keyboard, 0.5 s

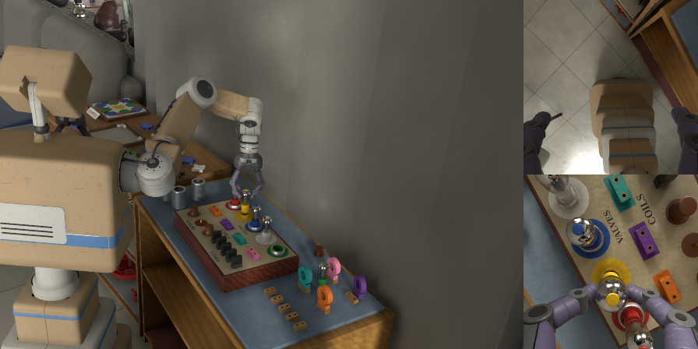R 5 926 1645, -1 98 -20, -100 0 2, 25, tips 0 -20 145, 0 21 146. L -561 824 1691, 0 100 0, 100 0 -5, 126, tips 0 75 146, 0 -74 147. Base. Camera 1079, 3 46 89, 100 -6 0

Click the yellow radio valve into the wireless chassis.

R> a1 f28 s1 x15 L> a1 s1
